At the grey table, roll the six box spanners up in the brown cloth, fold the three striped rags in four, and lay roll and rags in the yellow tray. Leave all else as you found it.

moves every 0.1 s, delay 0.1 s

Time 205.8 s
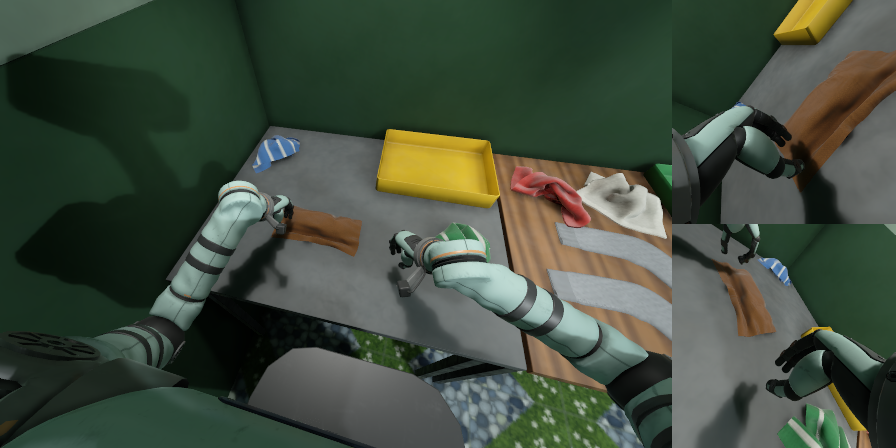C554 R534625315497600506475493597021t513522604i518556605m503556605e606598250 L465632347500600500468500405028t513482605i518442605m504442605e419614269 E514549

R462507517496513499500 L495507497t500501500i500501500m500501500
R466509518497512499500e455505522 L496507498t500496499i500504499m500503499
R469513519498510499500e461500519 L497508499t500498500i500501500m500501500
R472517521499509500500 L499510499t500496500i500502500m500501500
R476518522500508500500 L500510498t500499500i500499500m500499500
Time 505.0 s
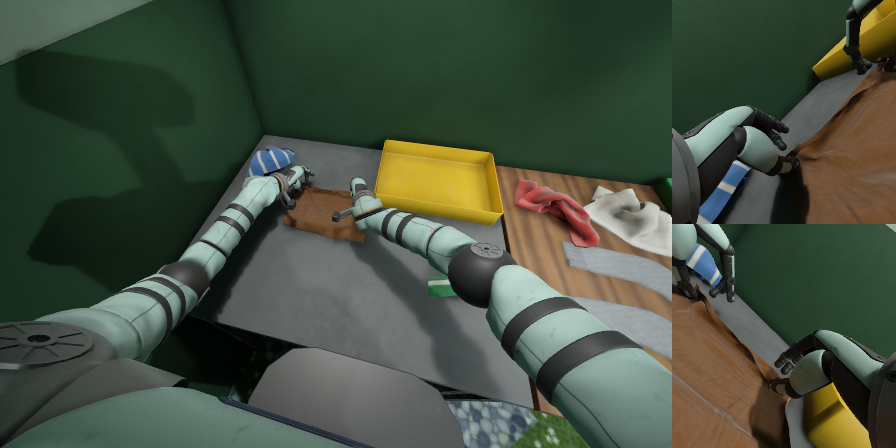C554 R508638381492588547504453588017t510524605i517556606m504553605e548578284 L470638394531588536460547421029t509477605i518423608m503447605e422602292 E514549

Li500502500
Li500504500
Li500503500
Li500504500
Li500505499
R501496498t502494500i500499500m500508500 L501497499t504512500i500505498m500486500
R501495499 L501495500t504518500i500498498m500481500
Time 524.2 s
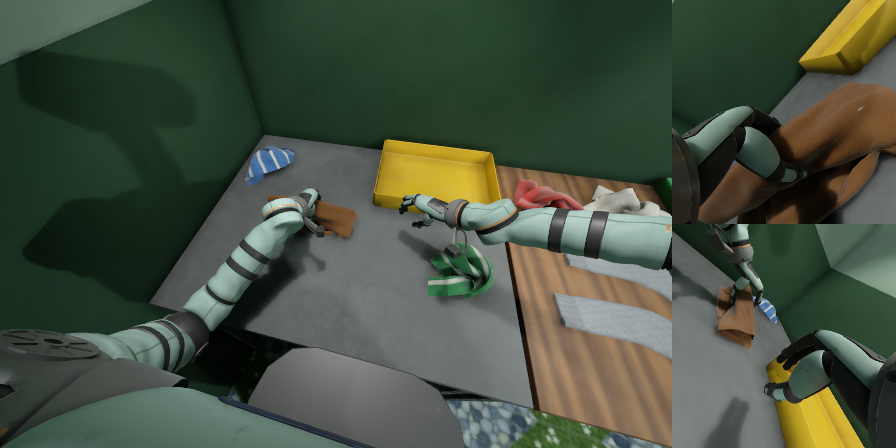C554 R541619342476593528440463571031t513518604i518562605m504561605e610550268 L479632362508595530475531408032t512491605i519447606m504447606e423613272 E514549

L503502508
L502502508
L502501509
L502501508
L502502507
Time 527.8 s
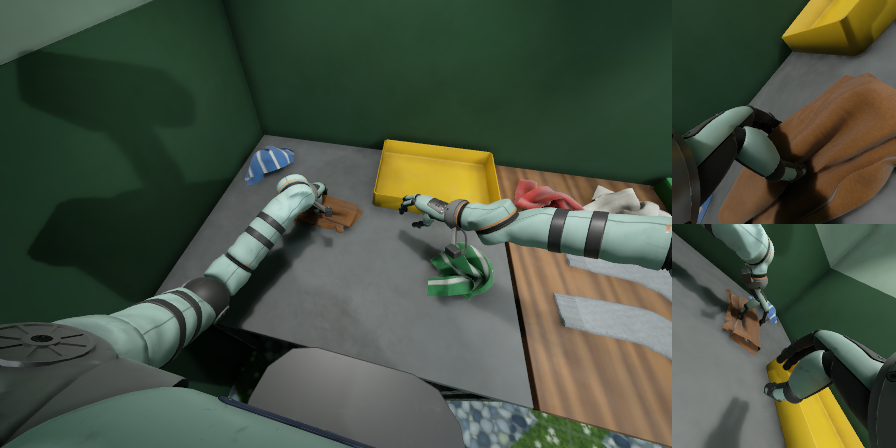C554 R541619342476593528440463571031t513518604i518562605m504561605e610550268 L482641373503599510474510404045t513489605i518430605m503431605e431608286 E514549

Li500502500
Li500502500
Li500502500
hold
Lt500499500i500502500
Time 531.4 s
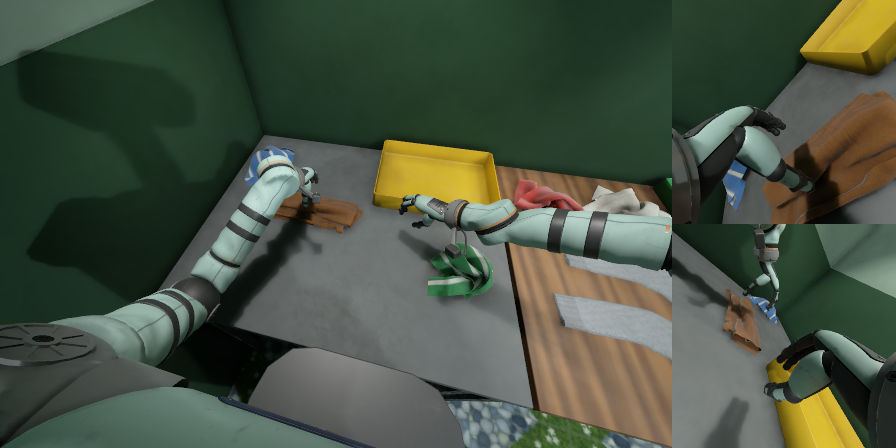C554 R541619342476593528440463571031t513518604i518562605m504561605e610551268 L475622370504599512475513404075t512505604i518417605m503417605e426607286 E514549

L495492497
L499497498500500500500
L500498499
hold
R498498499t500502500i500497500m500498500 L499499499t500497500i500503500m500503500
R494499500499501500500t500505499 L497500499500501500500t500492500i500509500m500508500
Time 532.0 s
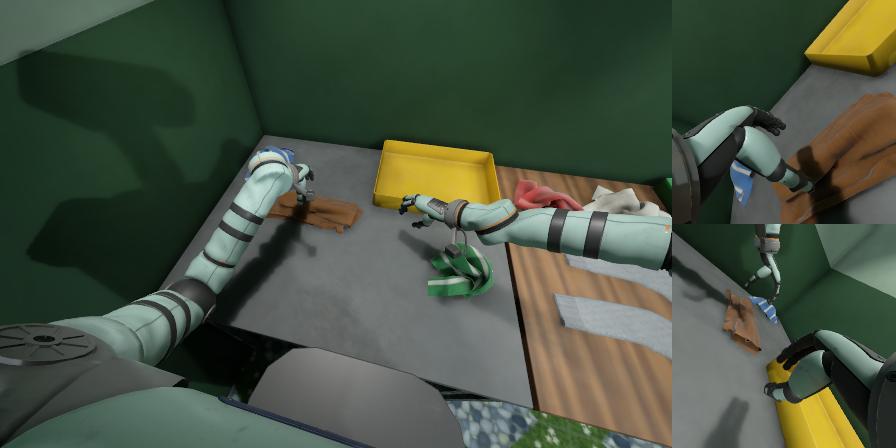C554 R541620342476593528440463571031t513518604i518562605m504561605e610551268 L473620369504599513475514404075t512505604i518417605m503417605e425607286 E514549

R488499501498504500500t500502500 L495500498499501500500t500488500i500512500m500512500
R478499503497508499500 L491502497498502500500t500489500i500512500m500512500
R469500505495511498500 L486504496498503499500t500489500i500512500m500512500
R463501506493514497500 L483505496497504499500t500489500i500512500m500512500
R460501506493515497500e459493530 L482505495497504500500t500490500i500505500m500505500
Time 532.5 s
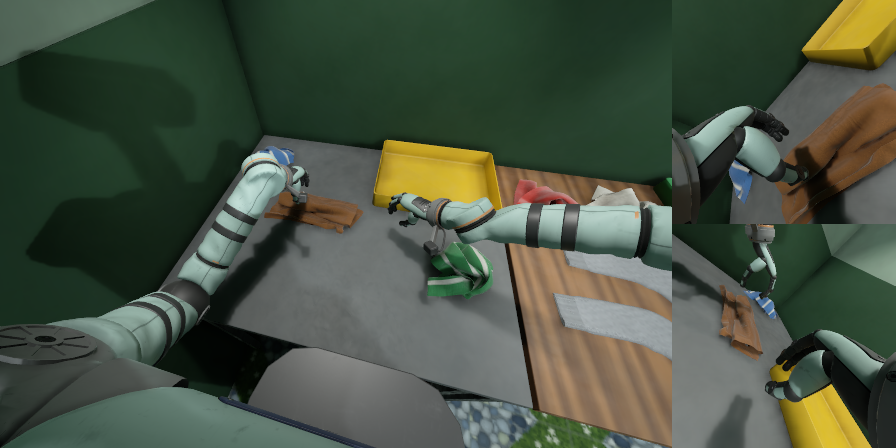C554 R532620344480594526448467579026t512520604i518559605m504559605e603549275 L469621368504599511471512405047t513491605i518432605m503432605e421607285 E514549

R458501506493515497500e455495528 L482506495497504500500t500495500i500505500m500505500
R459502506493516497500e452498524 L483505495497505499500t500497500i500503500m500503500
R461504507493516498500e450501520 L483505495497505499500m500501500
R462505507492515499500e450504516 L483505495497504500500t501488497i500508498m500504499
R463508507492515500500e450508511 L483506495496504500500t500497500i500502500m500501500
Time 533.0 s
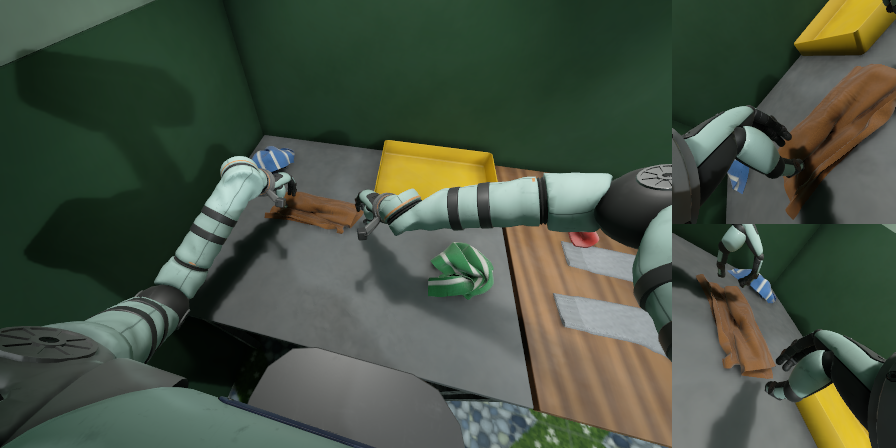C554 R510623348491598516473482595026t512520604i518559605m504559605e579547290 L460625366506600505463507407029t513482605i518441605m503440605e413606282 E514549

R465509507493515500500e451510507 L483506495496505500500t500500501i500499500
R469508506493513500500e454512503 L485504496497504500500t500504501
R473508505493512501500e459513499 L487504496498503500500t500502500
R480505504496509501500 L491502496499503500500
R488503502498505500500 L495501497499502500500
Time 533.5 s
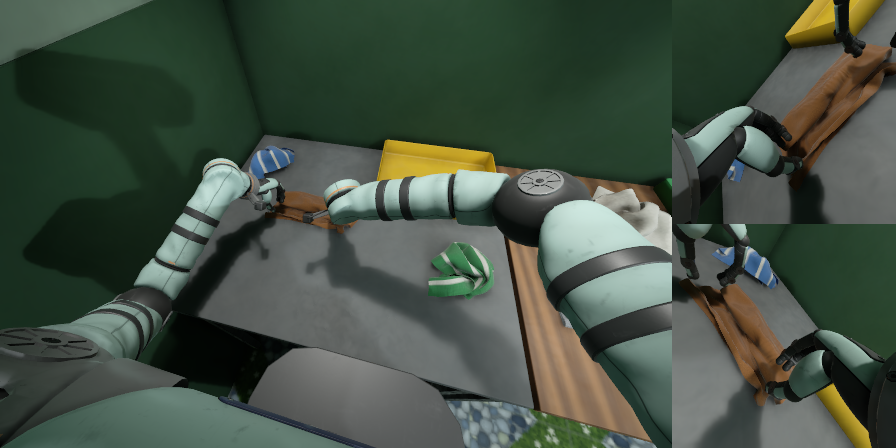C554 R491629352493600502501499600026t512520604i518559605m504559605e550553293 L450629363506600498456501410026t513480605i518442605m503441605e406603279 E514549

R495500500 L498499498
R500499499500501501500
hold
hold
hold
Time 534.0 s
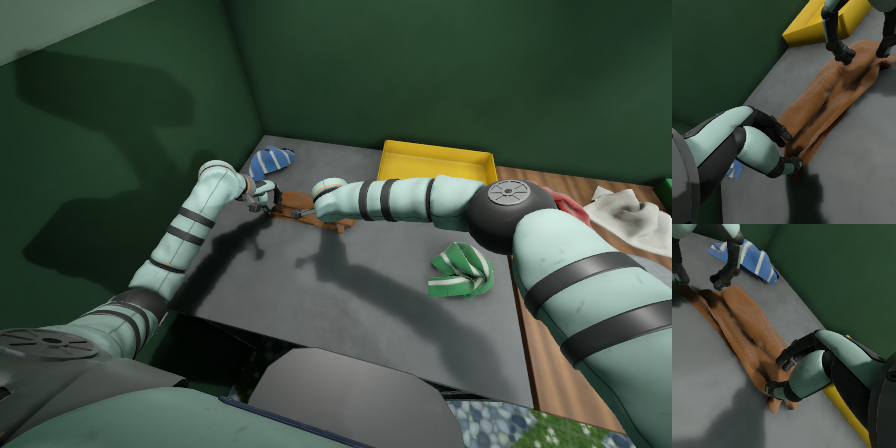C554 R488630353492600500505500600026t512520604i518559605m504559605e548555292 L449630363506600497455500411026t513480604i518442605m503441605e406603279 E514549

hold
hold
R502498498
hold
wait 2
R505496498501498500500 L502497499
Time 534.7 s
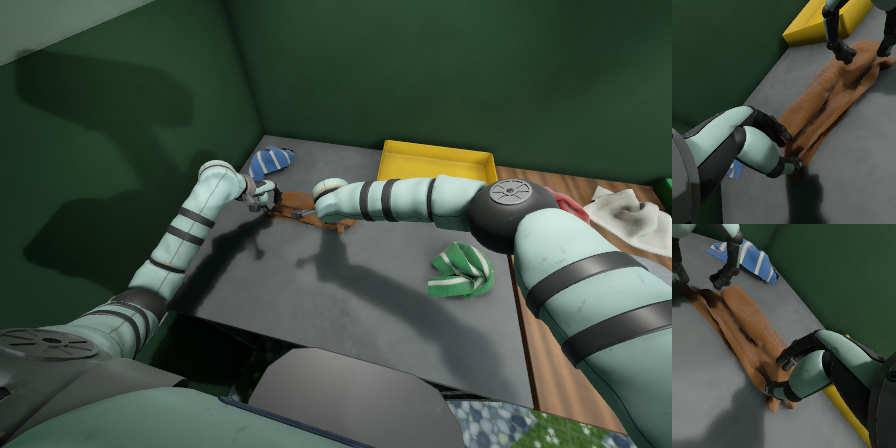C554 R488630353492600500505500600026t512520604i518559605m504559605e548554292 L449630363506600497455500411026t513480604i518442605m503441605e406603279 E514549

R510495497502496499500 L504497500501499499500
R517493495504493499500 L508496500503499498500
R524490493506490500500 L510494500505498498500
R528488491507488500500 L512493500506498497500
R531489491507488500500e539488497 L513494500506498497500
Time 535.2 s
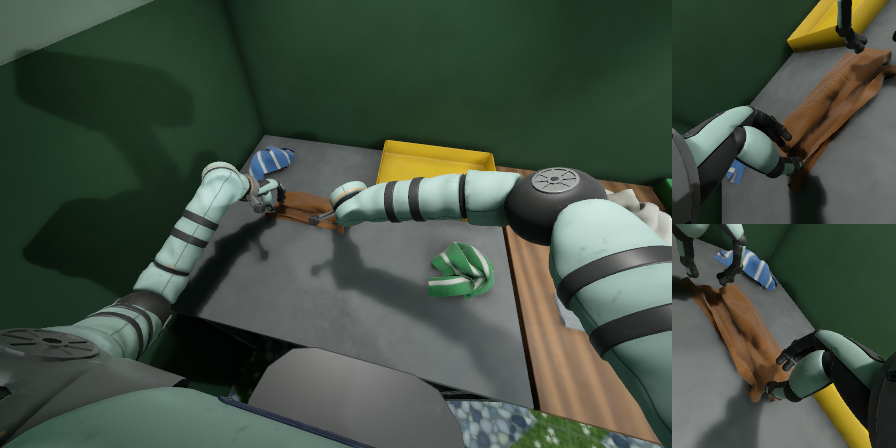C554 R499626351493599509489491599026t512520604i518559605m504559605e564550293 L454628364510599504457508410026t513480604i518441605m503441605e408605278 E514549

R531490491507487500500 L513494501506498497500
R529492492507487500500 L513494501506498497500
R528495493506487501500 L513494501506497497500
R527498494506486502500 L513494501506497497500
R526501494506486503500 L513493500506498497500
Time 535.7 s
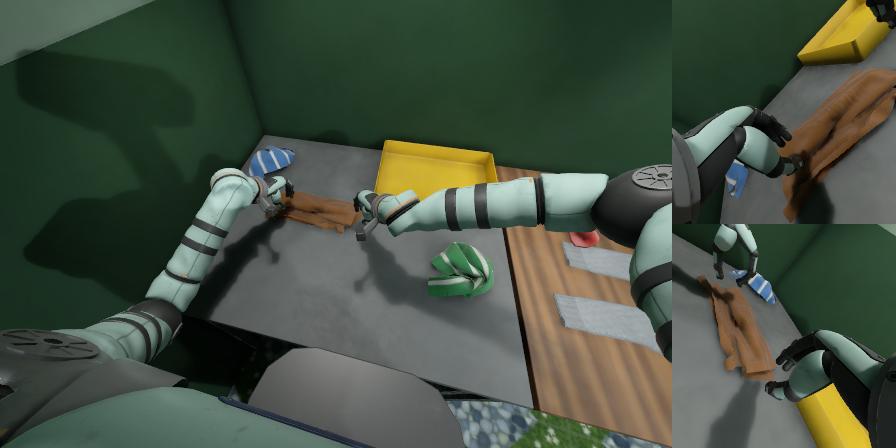C554 R513623347489598519468479592026t512520604i518559605m504559605e581547289 L460626365515598514462519410026t513480604i518441605m503441605e411608276 E514549

R525501495506487503500 L513493500506498497500
R525502495506487503500 L514494501506498496500
R524503495506487504500 L513494501506498496500
R524502495507487504500 L513494500506498497500
R524502495507486503500 L513494500506498497500
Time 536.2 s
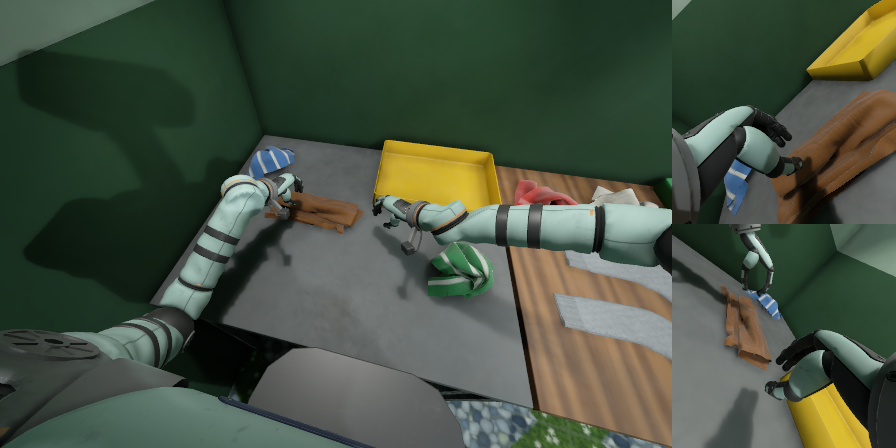C554 R526624345477594526447466578026t512520604i518559605m504559605e598553279 L467623367521594526467531411026t513480604i518441605m503441605e416611274 E514549

R523502495506487503500 L512495501505498497500
R520502496505489503500 L510495501505498498500
R514501497503493502500 L507496500504498498500
R509500498502496501500 L504497500
hold
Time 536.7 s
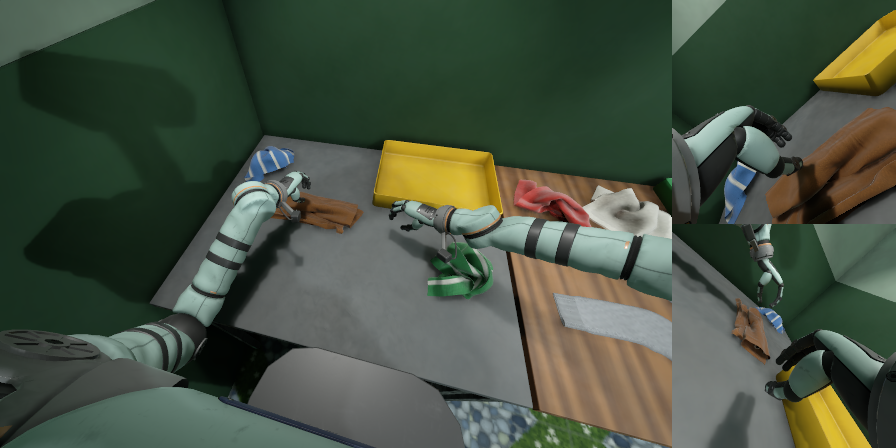C554 R536626343468590529435457562026t512520604i518559605m504559605e607561269 L472621368524591534472540413026t513480604i518441605m503441605e421614271 E514549

R500499499501499500500 L500498499501500500500
hold
L500499499
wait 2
R499498499
R498498499
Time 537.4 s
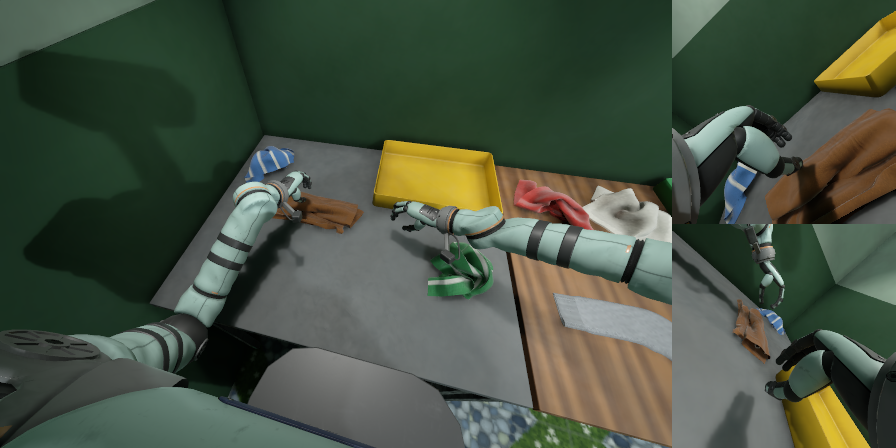C554 R537626343468590530434456561026t512520604i518559605m504559605e608562268 L473621368524591535472541413026t513480604i518441605m503441605e422614271 E514549

hold
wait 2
Lt504499500i500496501
Lt524487498i501480500m500489503
Lt540470487i503461493m500465502
Lt539455473i504449481m500449493
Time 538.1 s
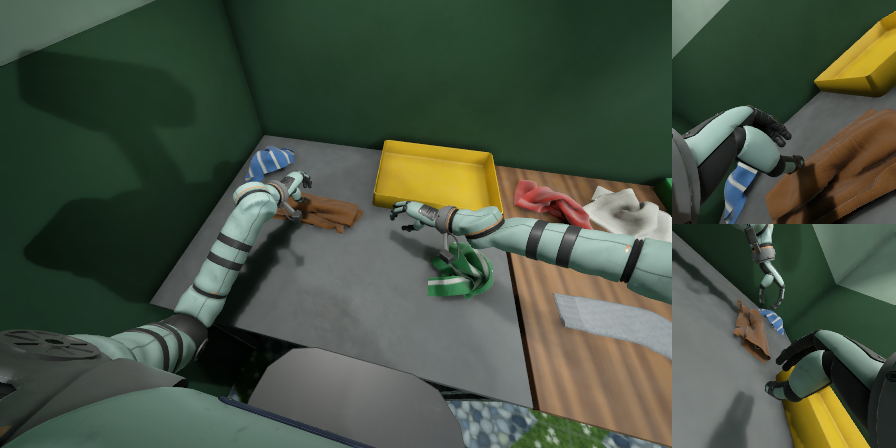C554 R536626343468590530434456561026t512520604i518559605m504559605e608562268 L473621368524591535472541413028t520478605i518435606m503439606e422614271 E514549

Lt518449463i503461479m500444479
Lt495457468i502478484
Lt487473479i501491491
Lt491489491i501495495m500495494
Lt495497499m500497497
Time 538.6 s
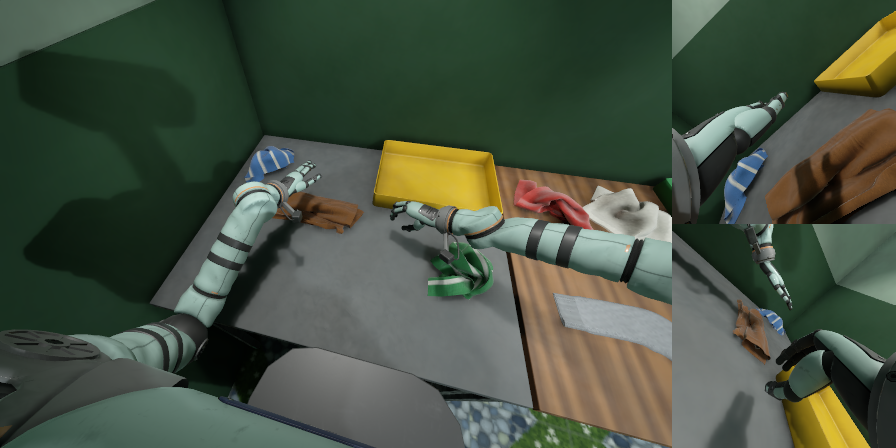C554 R536626343468590530434456561026t512520604i518559605m504559605e608562268 L473621368524591535472541413025t552416564i522383585m503373589e422614271 E514549

L502502501i500498498
L506509505501500499500t498500501
L511519510502499498500
L515527514503499497500m501498498
L518531517503499497500
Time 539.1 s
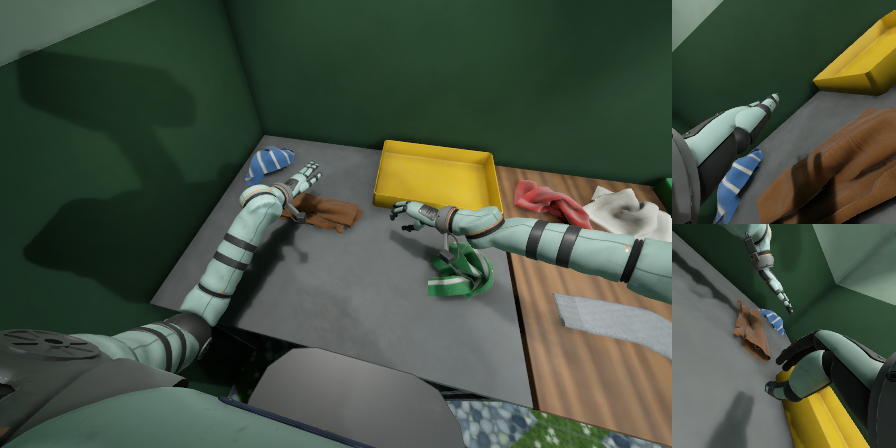C554 R536626343468590530434456561026t512520604i518559605m504559605e608562268 L476626371525590536473542413024t546413563i522380581m503372587e425614272 E514549

L519532517503499497500m500498497
L516530514503499497500
L512524510502499498500m499500500
L507517506502499499500m500501501
L502511502
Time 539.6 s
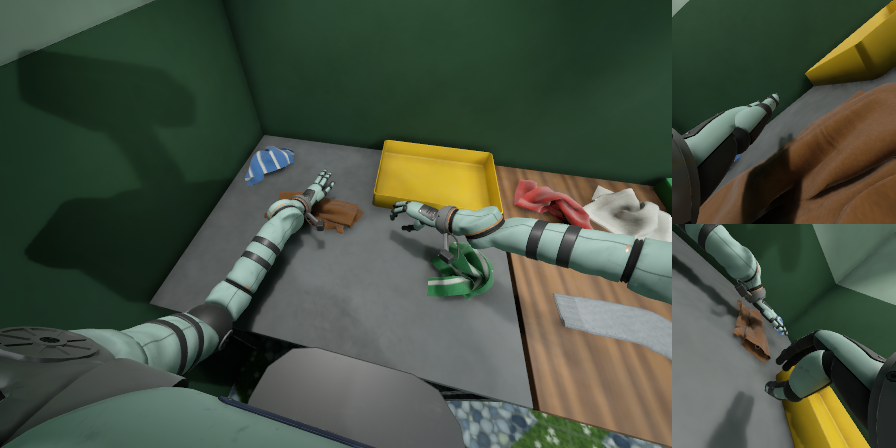C554 R536626343468590530434456561026t512520604i518559605m504559605e608562268 L485644380529586541477548415026t546413563i522380581m503370584e434614276 E514549

L500508500
L500508499
L499507499
L499505499
L500502499
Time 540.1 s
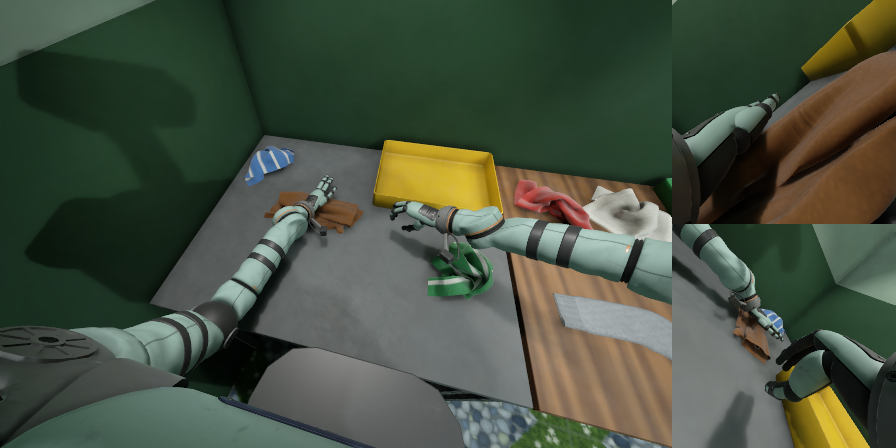C554 R536626343468590530434456561026t512520604i518559605m504559605e608562268 L485649380529586542477549416025t546413563i522380581m503371586e435613277 E514549

hold
hold
L499499498
L499499497
L499499496
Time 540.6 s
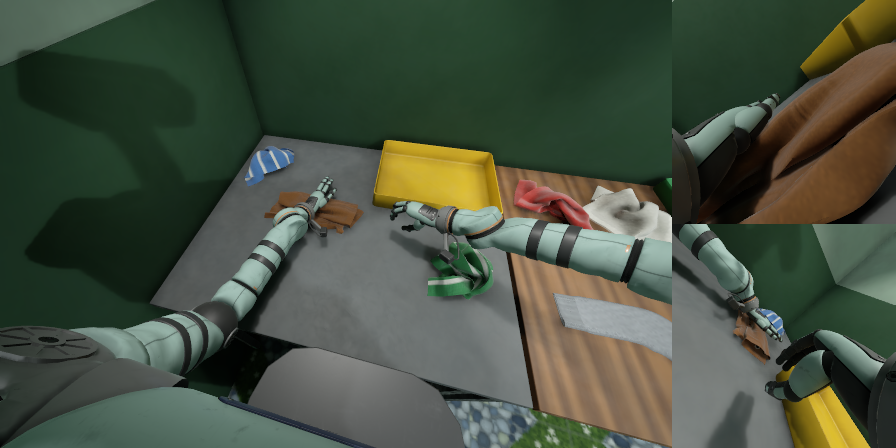C554 R536626343468590530434456561026t512520604i518559605m504559605e608562268 L485650380529586542477549416025t546413563i522380581m503371586e435613277 E514549

L499500496
L498500495
L498499494
L498499493t501500500
L498499492
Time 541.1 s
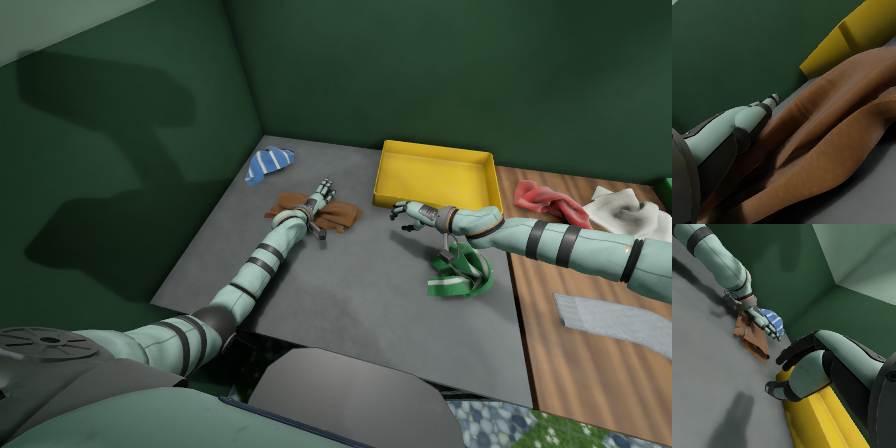C554 R536626343468590530434456561026t512520604i518559605m504559605e608562268 L485650377529586542477548415025t546413562i522380581m503371586e435614275 E514549

L498500492
L498500493
L498500493
L498499493t499499500
L498498493
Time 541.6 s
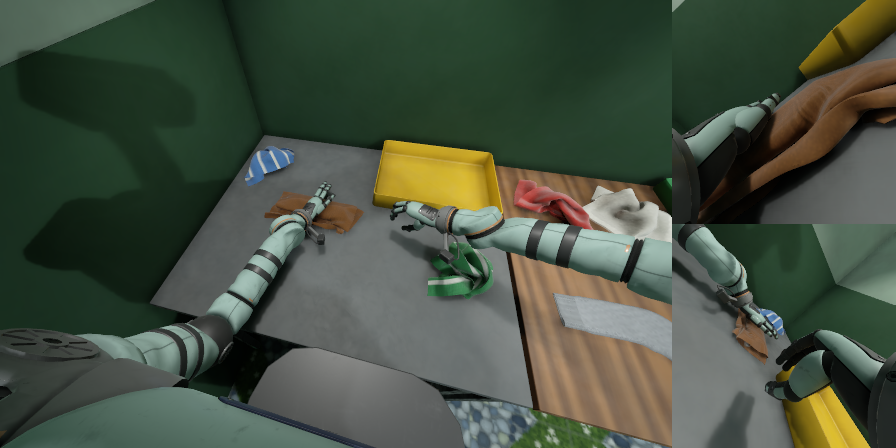C554 R536626344468590530434456561026t512520604i518559605m504559605e608562268 L484651374529586542477548415025t547413563i522380581m503371586e434616271 E514549

L498498492
L498498492t501500500
L498499493t499500500
L499499493
L499498493
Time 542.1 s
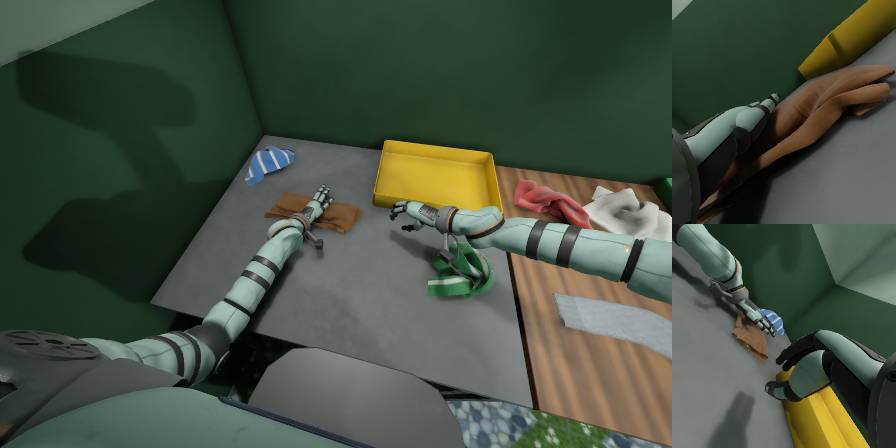C554 R536626343468590530434456561026t512520604i518559605m504559605e608562268 L483650370529586542477549416025t546413562i522380581m503371586e432617267 E514549

L498499494t501500500
L498499495t501500500
L499498497
hold
Lt501500500
hold
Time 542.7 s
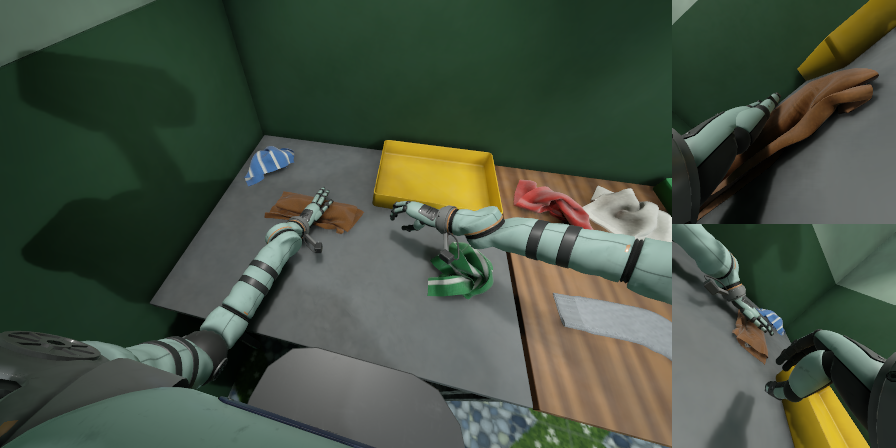C554 R536626344468590530434456561026t512520604i518559605m504559605e608562268 L482651368529586542477549416025t548413562i522380581m503371586e432618264 E514549

hold
L499496499
L499493499t499500500
L499489499
L498486499t498499500
L497484499499500500500e492498504
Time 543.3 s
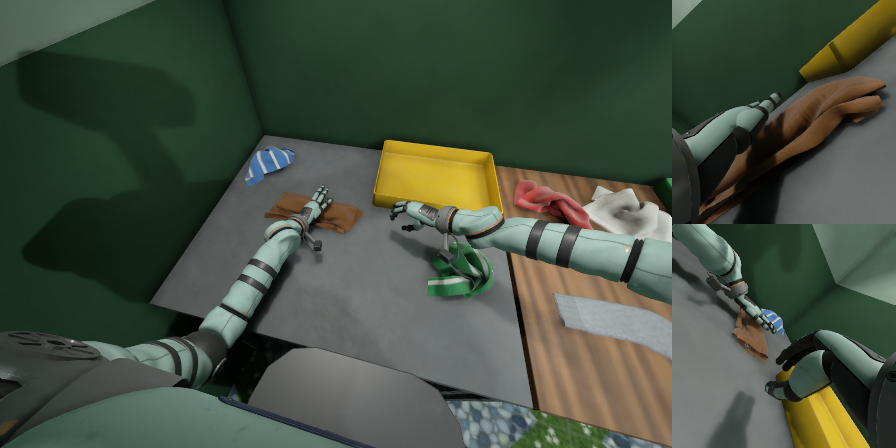C554 R536626343468590530434456561026t512520604i518559605m504559605e608562268 L482647368529586542477549416025t548413562i522380581m503371586e431618264 E514549

L494483499498501501500
L487481499496502502500t499500500
L479480498494503503500
L471479497492504504500
L467478496490504505500t501500500
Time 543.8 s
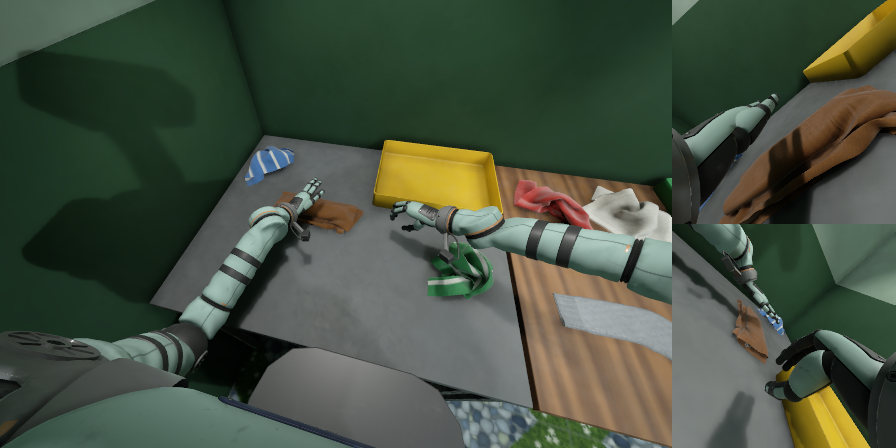C554 R536626343468590530434456561026t512520604i518559605m504559605e608562268 L474638367527590534473541413024t546412562i522380581m504371586e422615267 E514549

L466477496489505505500
L467479496489505506500
L469484496489505506500
L471489498489505506500
L474496499489504507500
